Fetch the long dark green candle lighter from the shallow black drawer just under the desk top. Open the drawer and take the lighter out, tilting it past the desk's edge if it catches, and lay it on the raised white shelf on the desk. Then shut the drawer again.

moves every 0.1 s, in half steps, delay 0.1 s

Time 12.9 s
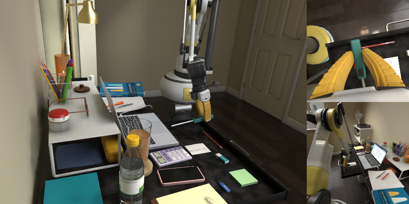C521 R574621517529595509531500405021e561490583

R504454502499500506500
R500476500
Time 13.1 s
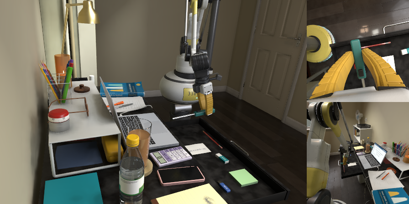C521 R575614517527596509531500405021e563485589

R500490500
hold
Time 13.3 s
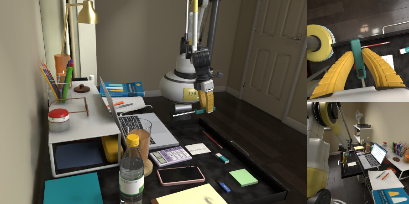C521 R575612517526596509531500405021e564483591

hold
hold
R487498506498498501500
